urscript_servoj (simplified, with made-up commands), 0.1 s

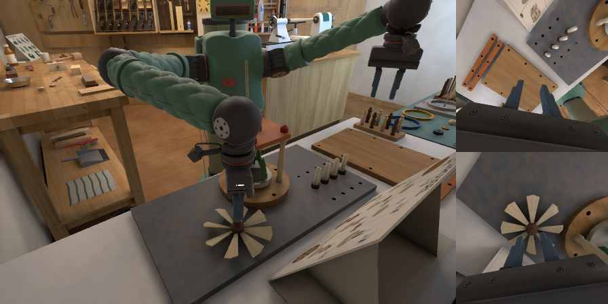R joints 105 29 -107 66 -74 86 -46, 988 -215 900, 0 0 -100, -99 16 0, 32. L joints 126 42 -113 92 116 -91 6, 817 250 1069, 0 0 -100, -63 -78 0, 35. Torso joints 471. Camera 1395 -320 1287, -85 18 -50, 22 98 -2
right: servoj([1.8357, 0.5045, -1.8707, 1.1582, -1.2947, 1.5014, -0.8030])
right: rq_move(180)
left: servoj([2.1973, 0.7263, -1.9801, 1.5974, 2.0179, -1.5868, 0.0991])
left: rq_move(175)
set_torso([0.471])

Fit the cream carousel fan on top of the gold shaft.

right: servoj([1.8269, 0.5065, -1.8724, 1.1612, -1.2998, 1.4922, -0.8020])
